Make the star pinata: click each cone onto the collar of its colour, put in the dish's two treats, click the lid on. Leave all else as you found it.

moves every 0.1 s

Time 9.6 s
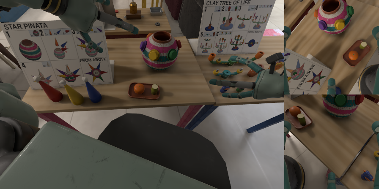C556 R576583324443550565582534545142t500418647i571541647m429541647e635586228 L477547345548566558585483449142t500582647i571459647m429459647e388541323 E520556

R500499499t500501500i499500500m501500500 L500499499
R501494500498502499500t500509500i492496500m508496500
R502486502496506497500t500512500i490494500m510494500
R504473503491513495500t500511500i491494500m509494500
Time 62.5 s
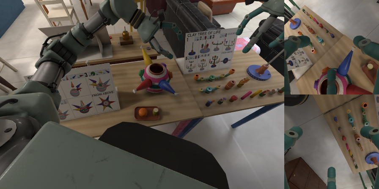C556 R597560348500600500570500571110t500437647i555531647m446531647e606506277 L529574357580557479479493403084t500550646i543475647m457475646e426570340 E520556

B500530449
B500526456
B500521464
B500516472
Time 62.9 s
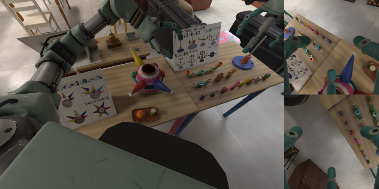C556 R597560348500600499570500571110t500437647i555531647m446531647e606506277 L529574357580557479479493403084t500550646i543475647m457475646e425570340 E520556

B500511481
B500506490
hold
hold
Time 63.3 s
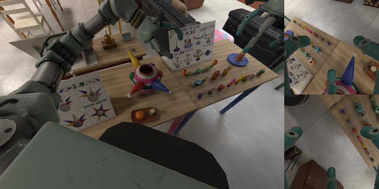C556 R597560347500600499570500571110t500437647i555531647m446531647e606506277 L529574356580557479479493403084t500550646i543475647m457475646e425570340 E520556

hold
hold
hold
E502499
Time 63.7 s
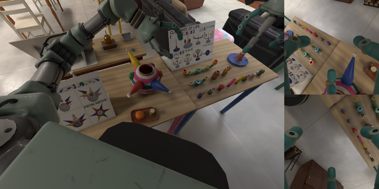C556 R597560348500600499570500571110t500437647i555531647m446531647e606506277 L529574357579557479479493403084t500550646i543475647m457475646e425570340 E520556

E518493
E546482
E573471
E585466
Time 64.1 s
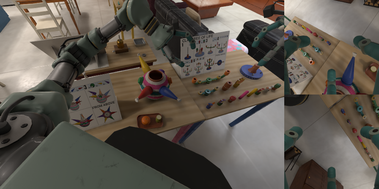C553 R612561332500600499580500561110t500437647i555531647m446531647e611507261 L546575350576557468465493406084t500550646i543475647m457475646e440571349 E528553

E574471
hold
hold
hold
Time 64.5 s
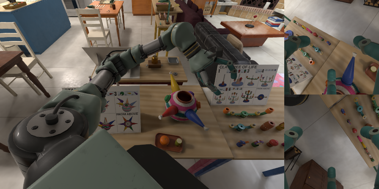C547 R633563300500600499592500539110t500437647i555531647m446531647e615509231 L574577334565557450443493418084t500550646i543475647m457475646e471573358 E542547

hold
hold
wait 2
L491503506496495506500t500501500i501499500m499500500
L481507515492489512500
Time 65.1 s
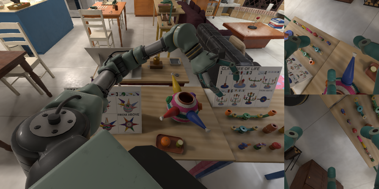C547 R634563299500600499592500538110t500437647i555531647m446531647e614509230 L574577333565557450443492418084t500551646i543475647m456475646e472573358 E543547

L470512525486482519500
L461515532483476524500
L451520540479470529500
L443523545476464533500
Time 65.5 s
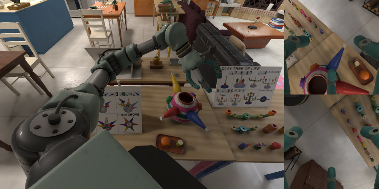C547 R634563299500600499592500538110t500437647i555531647m446531647e614509230 L564582343562564454466468411086t500551646i544474647m456475646e463571359 E543547

L436525549475459535500
L432526550475456536500
L429526549475454535500
L428525548476452534500
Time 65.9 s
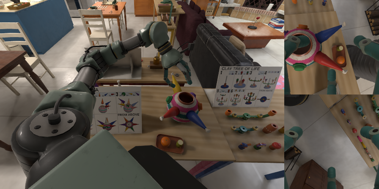C547 R634563299500600500592500538110t500437647i555531647m446531647e615509230 L545590358555574461522443421086t500551646i544474647m456475646e448568359 E543547

L427524546478451533500
L426524545479450532500
L425523543481449531500
L423523541482448529500
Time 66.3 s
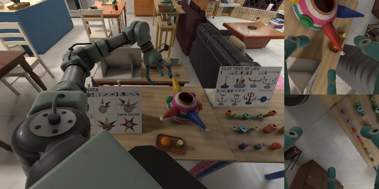C547 R634563299500600499592500538110t500437647i555531647m446531647e615509230 L522598373546583469573445460086t500551646i544474647m456475646e435564356 E543547

L422522538484447528500
L420521536486447527500
L419520534488447527500
L417519532490446526500
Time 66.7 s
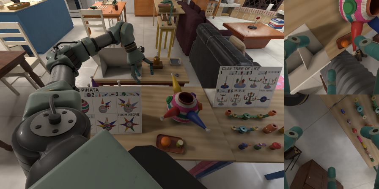C547 R634563299500600499592500538110t500437647i555531647m446531647e615509230 L498606385535591478593468515086t500551646i544474647m456475646e424561352 E543547

L417517529492446525500
L415516527493445524500
L415515525495445524500
L414513523497445524500
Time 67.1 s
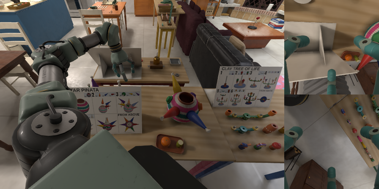C547 R634563299500600499592500538110t500437647i555531647m446531647e615509230 L473612395521597486574494567086t500551646i544474647m456475646e416558348 E543547

L413512521499445524500
L412510519500444524500
L412509517503444525500
L412508515505444525500
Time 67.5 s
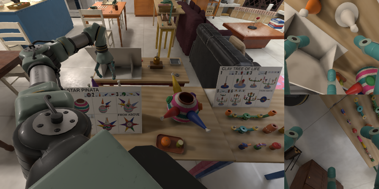C547 R634563299500600499592500538110t500437647i555531647m446531647e615509230 L446616402503600492524507597086t500551646i544474647m456475646e410556345 E543547

L412509513508445525500
L414513511510447524500
L422520509511452522500
L434527508511460519500
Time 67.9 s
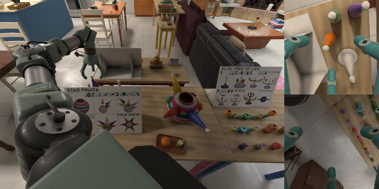C547 R634563299500600499592500538110t500437647i555531647m446531647e615509230 L419620407481598496468498595086t500551646i544474647m456475646e407556342 E543547

L452532505509471514500
L469532503506481509500
L484523501504490505500
L492513499
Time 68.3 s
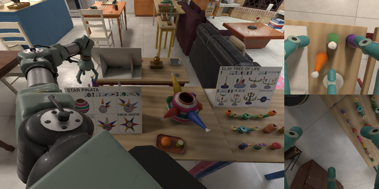C547 R634563299500600499592500538110t500437647i555531647m446531647e615509230 L407630409470595496445486583086t500551646i544474647m456475646e408559343 E543547

L497504498
hold
hold
hold
